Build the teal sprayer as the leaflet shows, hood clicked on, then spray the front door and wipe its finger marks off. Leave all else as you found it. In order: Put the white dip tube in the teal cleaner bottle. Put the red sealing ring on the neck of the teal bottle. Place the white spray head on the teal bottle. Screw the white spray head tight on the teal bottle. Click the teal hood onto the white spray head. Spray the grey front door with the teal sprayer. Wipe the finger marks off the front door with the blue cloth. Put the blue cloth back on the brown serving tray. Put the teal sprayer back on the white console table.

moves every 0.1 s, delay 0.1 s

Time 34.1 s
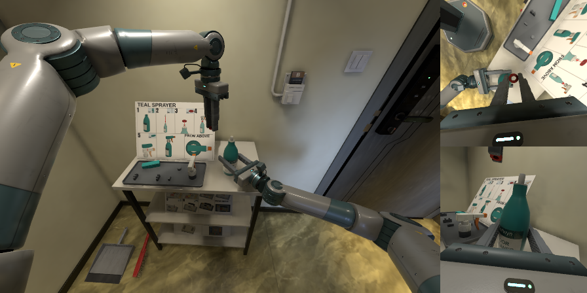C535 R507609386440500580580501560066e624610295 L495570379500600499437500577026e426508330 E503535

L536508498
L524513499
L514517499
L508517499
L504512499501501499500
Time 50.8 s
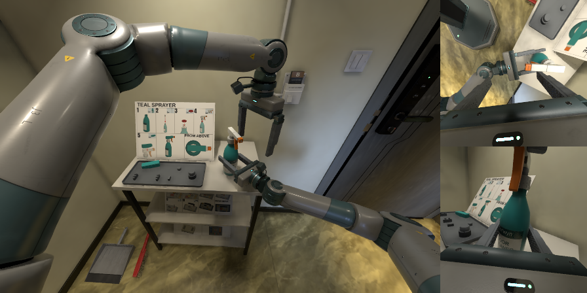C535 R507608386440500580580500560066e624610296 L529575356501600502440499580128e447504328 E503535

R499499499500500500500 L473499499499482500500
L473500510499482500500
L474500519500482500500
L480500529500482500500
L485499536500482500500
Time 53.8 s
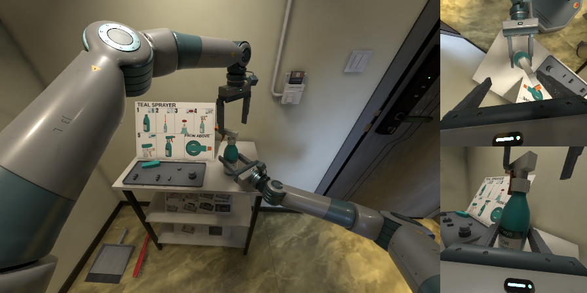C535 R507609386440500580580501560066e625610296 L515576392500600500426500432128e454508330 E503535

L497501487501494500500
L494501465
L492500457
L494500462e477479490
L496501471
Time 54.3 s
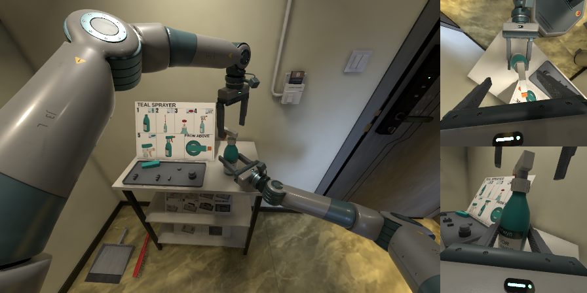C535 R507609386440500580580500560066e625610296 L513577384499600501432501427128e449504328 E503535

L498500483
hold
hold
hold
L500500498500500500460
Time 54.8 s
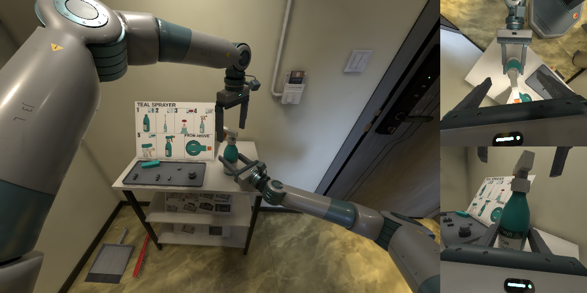C535 R507608386440500580580501560066e624609296 L512577379500600501432500427128e445500326 E503535

L500499498500500500460
L499499499500500500460
L499499499500500500460
L499499499500500500460
L499499499500500500460
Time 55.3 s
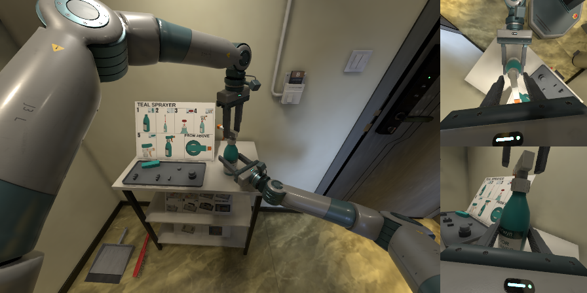C535 R507608386440500580580501560066e624609296 L512577378499600501432500427043e445500326 E503535

L499499499500500500460
L499499499500500500482
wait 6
L499499499500503500500
L499499499500519500500
L499499499500536500500
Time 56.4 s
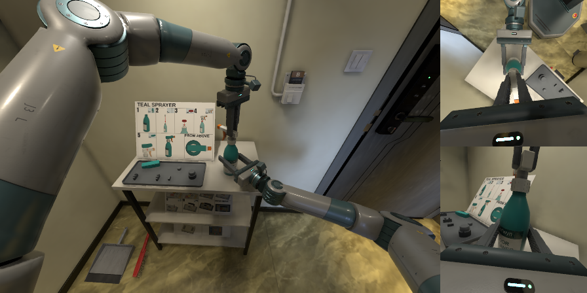C535 R507608386440500580580501560066e624610296 L512577379499600501430500429017e446500326 E503535

L498500499500548500500
L498500499500550500500
L498499499500540500500
L499499499500529500500
L499499499500520500500
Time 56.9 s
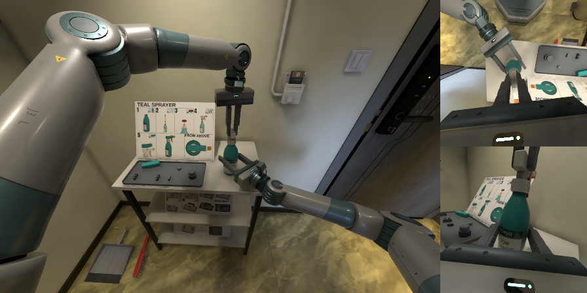C535 R507608386440500580580500560066e624609296 L512577379500600501401500490017e442505329 E503535

L499499498500518500500
L498499498500517500500
L498499499500517500500
L498499499500512500500
hold
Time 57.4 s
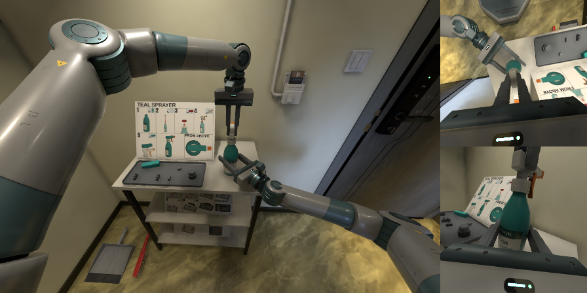C535 R507608386442500581581500558065e624610296 L513577379500600501401500513017e441507330 E503535

hold
hold
L499499499501502500529
hold
hold
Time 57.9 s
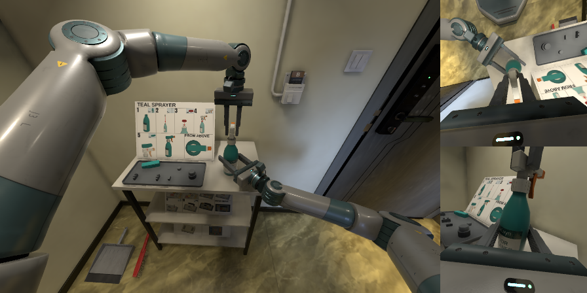C535 R507608386440500580580500560065e624610296 L512577379500600501401500515043e441507330 E503535

hold
hold
hold
L499493499
L498481499
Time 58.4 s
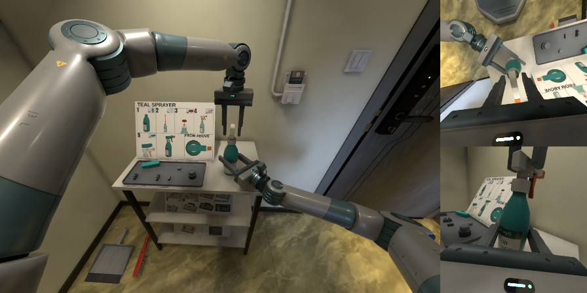C535 R507608386440500580580500560065e624610295 L512577379500600501401500516046e441507330 E503535

L490474499500503500500
L476478500500508500500
L459489502500514500500e468497498
L445502503499519500500e455504499
L436510504499522500500
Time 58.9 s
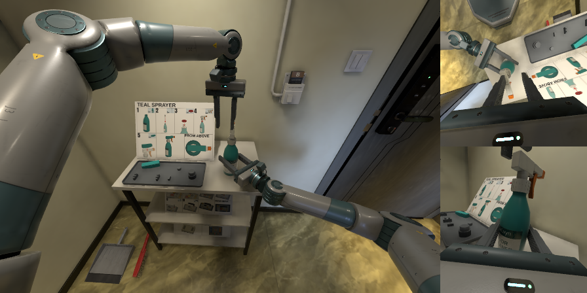C535 R507609386440500580580500560065e624610296 L500570380500600501405500530046e431504328 E503535

L433514503499523500500
L433515504500523501500
L434517504500523501500
L435519504500522501500
L436523503499521500500e453520491
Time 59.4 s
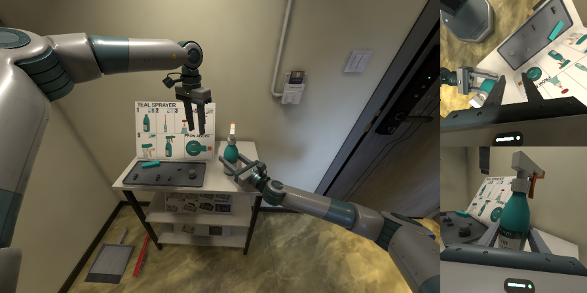C535 R507609385440500580580500560065e625610295 L474577382500600501419500559046e410510327 E503535

L437525503500520500500
L439528503500519501500
L441532504500518501500
L442535504500517501500
L443537504500517500500
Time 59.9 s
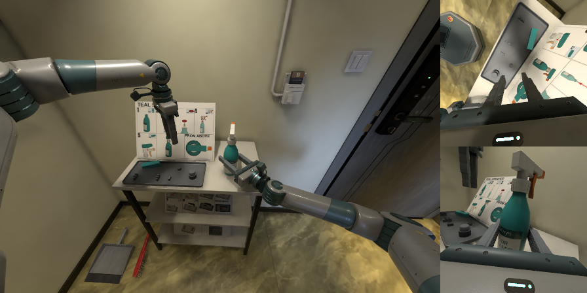C535 R507609386440500580580500560065e625610295 L446590384500600501441500581046e389519322 E503535

L445538503500516500500
L446539502500515500500e473525489
L448538503500515501500
L455532503500513501500
L465525502500510501500
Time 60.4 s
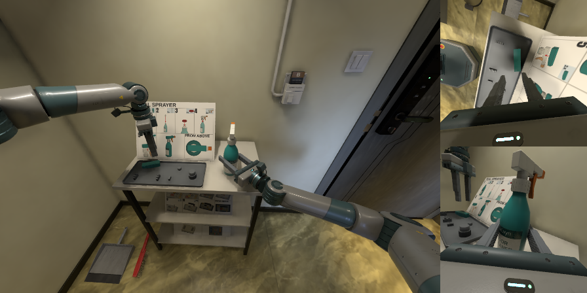C535 R507608386440500580580500560065e625610295 L422607386500600500463500593046e375531316 E503535

L478516501501506500500
L489507499501503500500
hold
hold
hold
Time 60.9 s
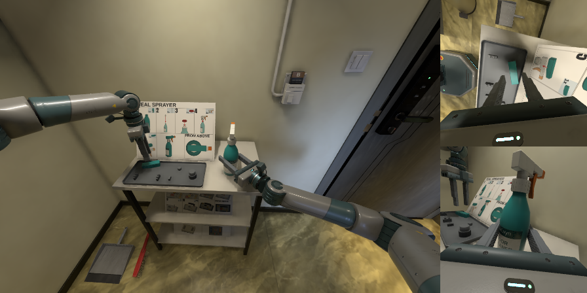C535 R507608386440500580580500560065e625610295 L414613387500600500470500595046e370536314 E503535

hold
L500499499
hold
L501499500
L502499500
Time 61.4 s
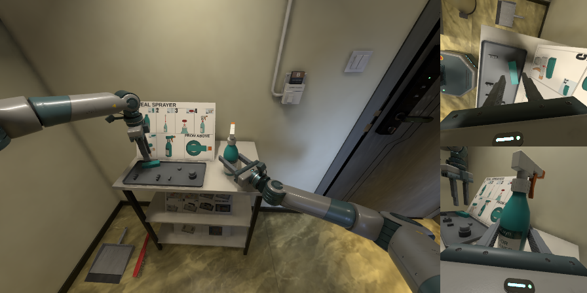C535 R507608386440500580580500560065e625610295 L414613387500600501470500595046e370536314 E503535

hold
hold
hold
L504508499
L507516500500501500500
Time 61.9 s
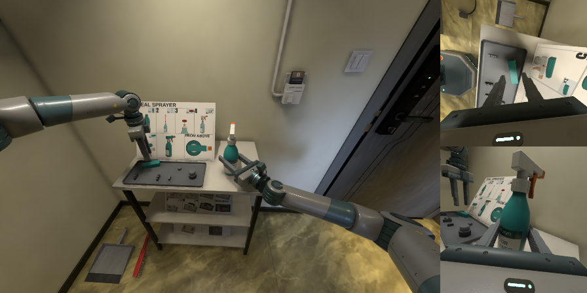C535 R507608386440500580580500560065e625610295 L415613387500600501470500595046e370536314 E503535

L507522500
L504522500
L502521499
L501518499500500500500
L501512499
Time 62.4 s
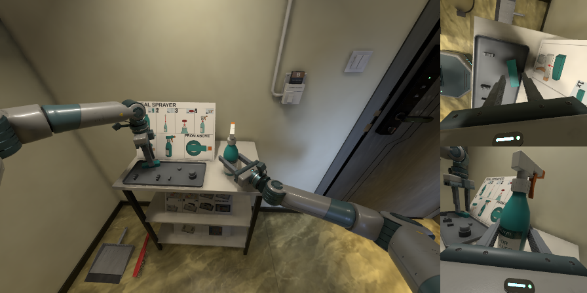C535 R507608386440500580580500560065e625610295 L417624387500600500471500596046e371541316 E503535

hold
hold
hold
L500499499500500500460
L500499499500500500460
L500499499500500500460
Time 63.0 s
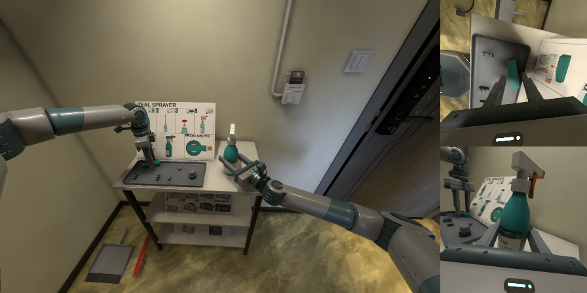C535 R507608386440500580580500560065e625610295 L417625387500600500471500596026e372542316 E503535

hold
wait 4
L501497499
L501489499
L501479499e503488500
L500469499
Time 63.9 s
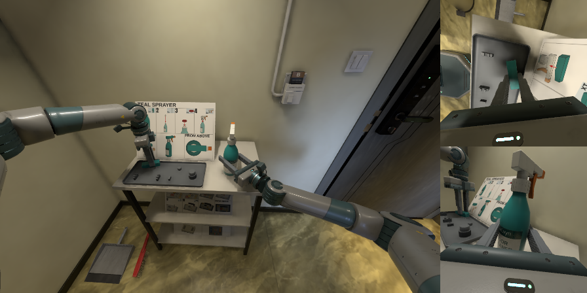C535 R507608386440500580580500560065e625610295 L417624387500600500471500596024e372541316 E503535

L500465498
L500468498
L500476499
L501486499
L501494499
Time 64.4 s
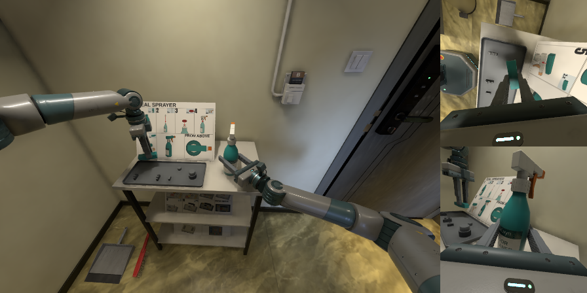C535 R507608386440500580580500560065e625610296 L416611387500600500471500596024e372535315 E503535

hold
hold
L506491499500505501500
L514483498500510501500
L523473497500516500500
L528467497500519500500
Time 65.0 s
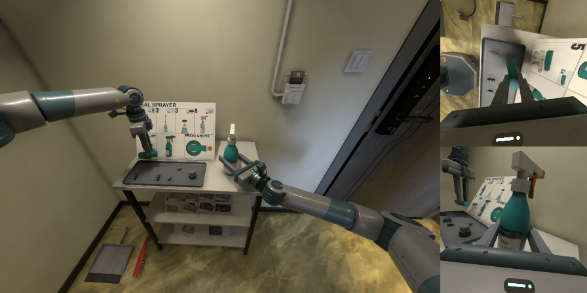C535 R507608386440500580580500560065e625610295 L420607387500600500478500598024e374532316 E503535

L531464497500522500500
L532463496500523500500
L532463496500523500500
L531463496500523500500e521483509
L532463497499523500500e524482509
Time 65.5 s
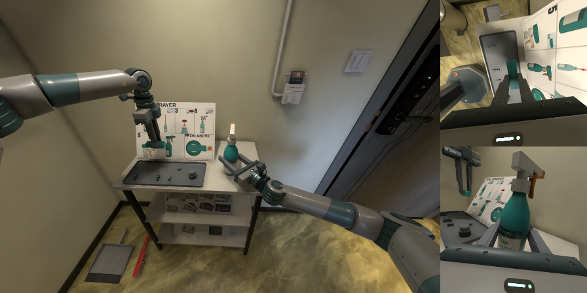C535 R507608386440500580580500560065e625610295 L432593386500600500509500600024e379527318 E503535

L532463497500523500500e525482510
L532463497500523500500e525483509
L532463496500523500500
L531464496500522500500
L533467496500523500500
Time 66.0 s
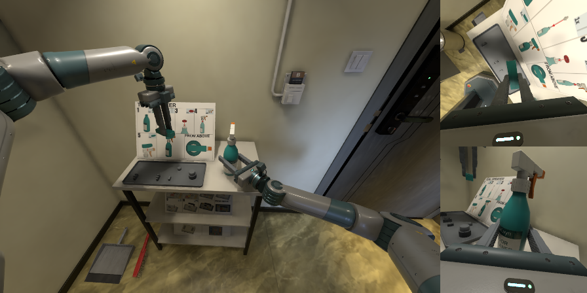C535 R507609386440500580580500560065e625610295 L446577385500600500543500590024e389518321 E503535

L534470497500523500500
L535474496500523500500
L537479496500522500500
L539484496500523500500
L540489496500523500500
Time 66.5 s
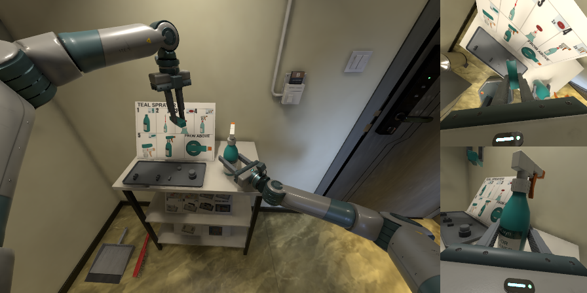C535 R507609386440500580580500560065e625610295 L463563384500600500575500567024e404512326 E503535

L542492496500523499500e533497510
L542496495500523499500
L544498495500523499500
L544500495500523500500
L544500496500522500500
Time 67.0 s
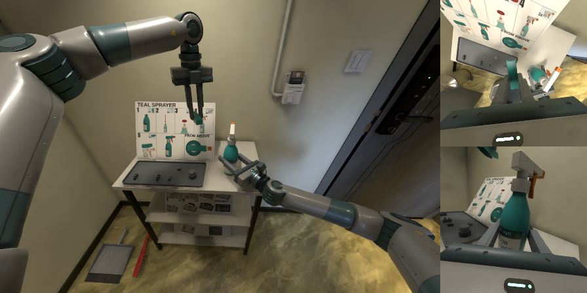C535 R507608386440500580580500560065e625610295 L482561382500600499593500535024e419512330 E503535

L544501496501522500500
L544501495501522499500
L543501495501522499500
L540501495500521499500
L534505496500516500500
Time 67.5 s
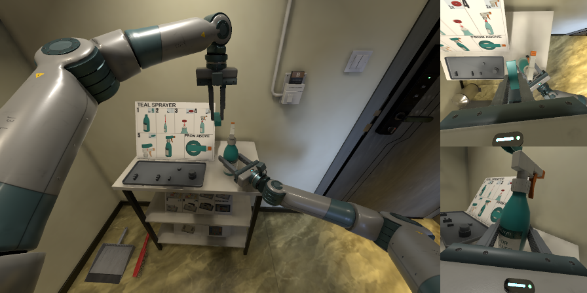C535 R507608386440500580580500560065e624610295 L500561380500600500600500505024e431513333 E503535

L527510497500511500500e525505503
L519515498
L513516498
L507512498
hold
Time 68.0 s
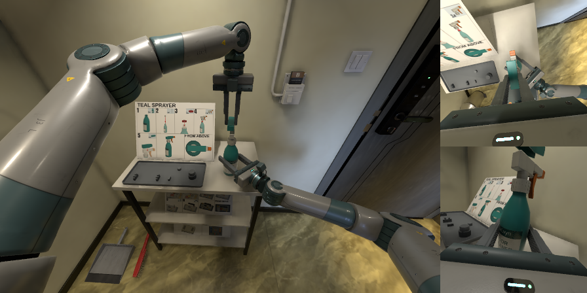C535 R507609386440500580580500560065e624610295 L512567380500600499599500488024e441515334 E503535

hold
hold
L499499499500501500500
L499499499
L499500498
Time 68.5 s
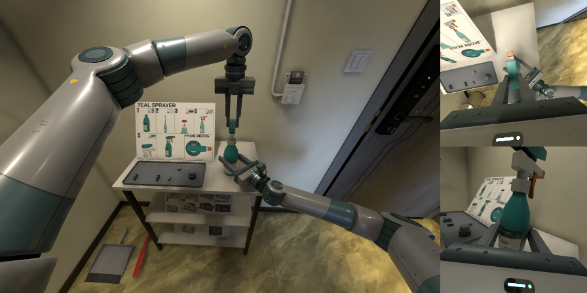C535 R507609386440500580580500560065e624610295 L513568379500600499599500488024e442516334 E503535

L499503497
L499506497
L499508498
L499506499
L499503499
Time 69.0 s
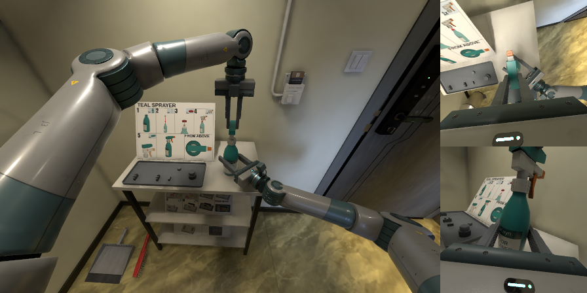C535 R507609386440500580580500560065e624610295 L513570379500600499599500488024e441517335 E503535

hold
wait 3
L498499499
hold
L498499498
hold
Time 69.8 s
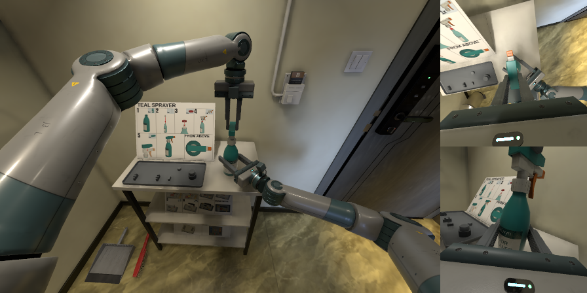C535 R507609386440500580580500560065e624610295 L513571379500600499599500488024e441517335 E503535

hold
hold
L498503500
L499506502
L499509502
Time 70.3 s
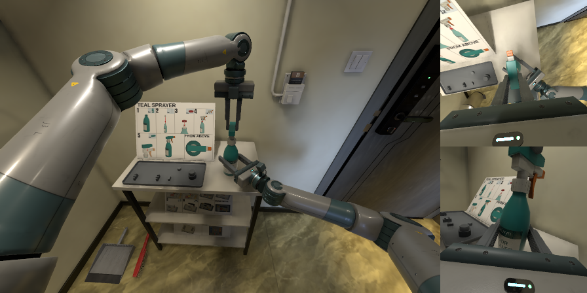C535 R507609386440500580580500560065e624610295 L513572379500600499599500488024e441518335 E503535

L499509501
L498509499
L498508499
L498506499
hold
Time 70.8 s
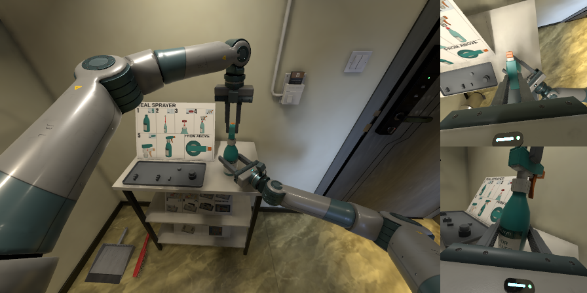C535 R507609386440500580580500560065e624610296 L513575380500600500599500488024e440520336 E503535

hold
L498502500
L498499500
L498497500
L499496499
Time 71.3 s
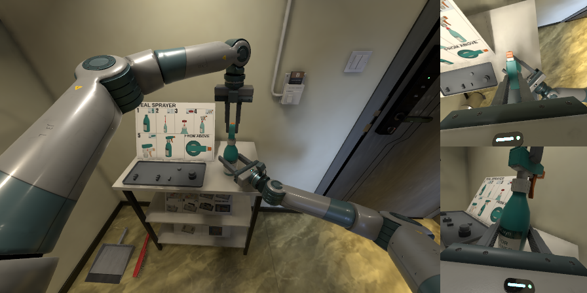C535 R507609386440500580580500560065e624610296 L513575380500600499599500488024e440520336 E503535

hold
hold
L498496498501500500540
L498496499500500500540
L498496499500500500540
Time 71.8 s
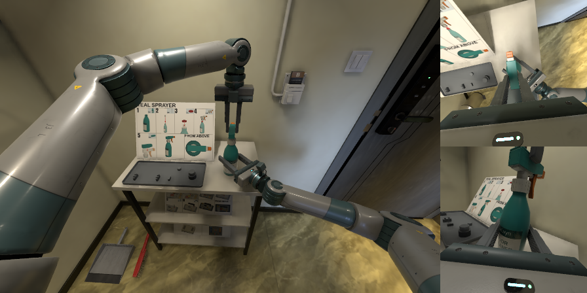C536 R507609385440500580580500560065e624610295 L512574380500600500599500488057e440519335 E503535

L500499499500500500538
hold
hold
hold
hold
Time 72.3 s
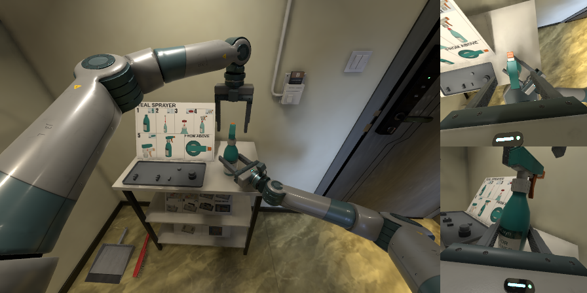C535 R507609386440500580580500560065e624610295 L513574380500600500599500488095e440519336 E503535

L497493499
L494482499
L491475497498498498500
L489476494495495495500
L487484491491491492500
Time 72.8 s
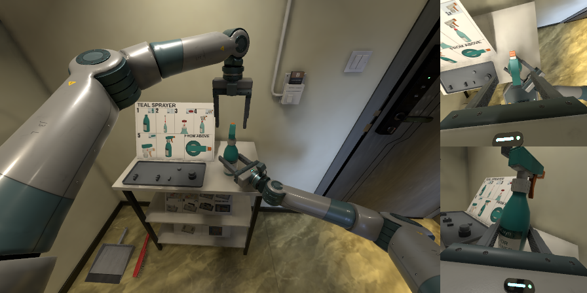C535 R507609386440500580580500560065e624610295 L510567379503600497599497490095e439517335 E503535

L486492490488489490500
L486497489486488489500
L487499489486487489500
R499494499 L487499488486487488500
R499486499 L487499488486487488500
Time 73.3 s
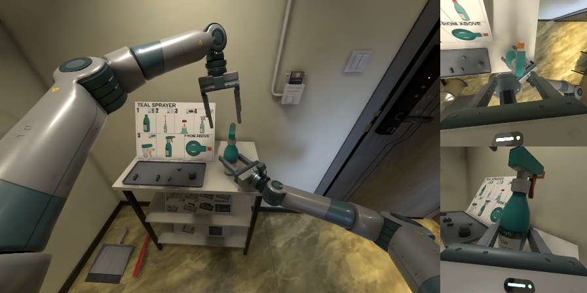C536 R507609385440500580580500560065e624610295 L505565375519597482598483509095e430520335 E503535

R499479496e505478512 L486498489486487488500
R499476491e507474512 L487498489486487488500e470518499
R498480484500499500500 L487497489486487488500
R498486477500498500500 L488497489485487488500
R498491472501497500500 L488497489485487488500
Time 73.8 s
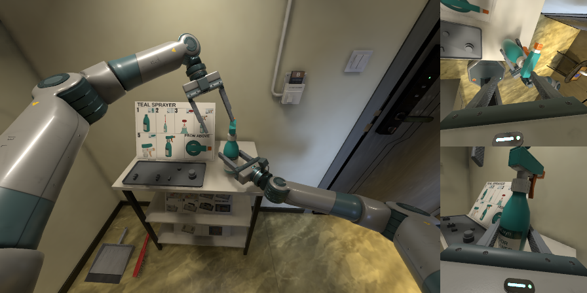C536 R507601382440500580580501560065e627602298 L500565371541585468589470533095e415528335 E503535

R498494469 L490499490486487488500
R498495469500497500500 L492500490486487488500
R498495470 L494502491486487488500
R498495471500497500500 L497503491486487488500
R498496474 L499505491486487488500
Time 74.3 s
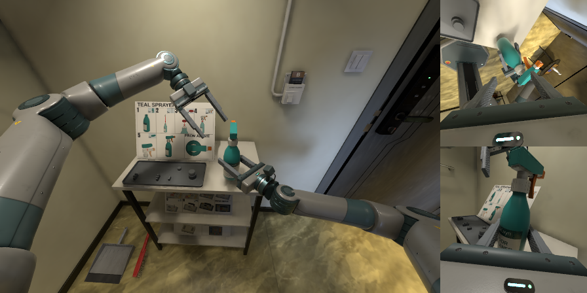C536 R506599369437500577577500563065e631602295 L496565367562568462574465558095e399539333 E503535

R498496480 L501505492486487488500
L501506492485487488500
L501506493486487488500
L501506493486487488500
L501506493486487488500e475526485
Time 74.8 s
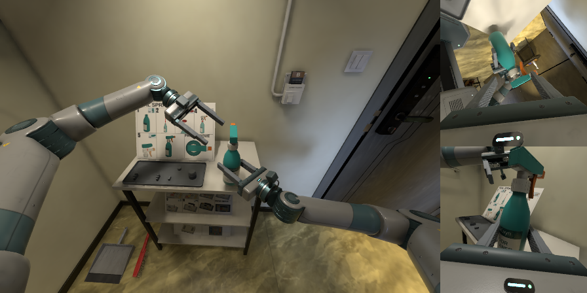C536 R506598363435500576576501565065e632603293 L497568364582544464551469580095e384554326 E503535

L501506493486487488500e475525483
Re501496502 L501506493486487488500e477527482
L500506494486487488500
L500505494486487488500
R500500498 L499506494486486488500
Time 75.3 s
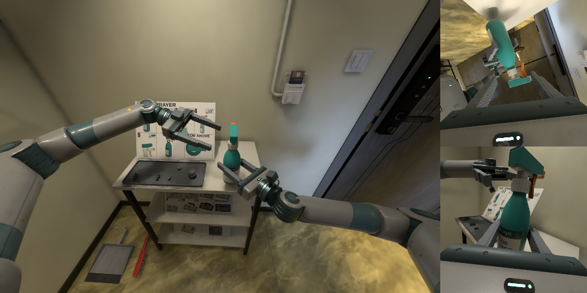C535 R506598363435500576576500565065e632602294 L497571361595521476528482594095e373566318 E503535

L500506495486487488500
L499506495487487489500
L499505496489489490500
L499504496491492492500
L500502497494495495500
